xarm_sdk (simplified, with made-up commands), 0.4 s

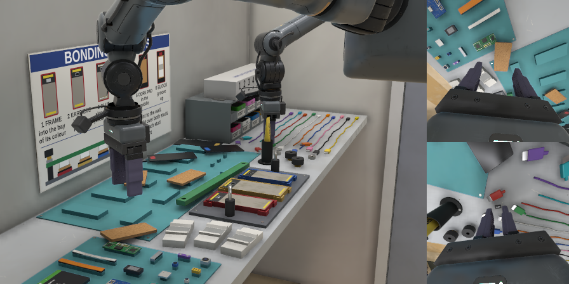R 399 -368 32, -1 0 -100, 46 -89 0, 21. L 443 341 112, -1 0 -100, 82 -57 0, 67. Base. Camera -133 1186 476, 40 -87 -27, -91 -42 0
right.set_servo_cartesian([398.9, -368.4, 31.9, -179.9, 0.4, 27.2])
right.set_gripper_position(190)
left.set_servo_cartesian([442.5, 340.6, 112.2, -179.8, 0.2, 55.3])
left.set_gripper_position(610)
base.move(0.0, 0.0, 0.0)

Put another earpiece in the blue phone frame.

right.set_servo_cartesian([397.6, -367.8, 10.0, -179.9, 0.4, 27.2])
base.move(0.1, -0.1, 0.0)
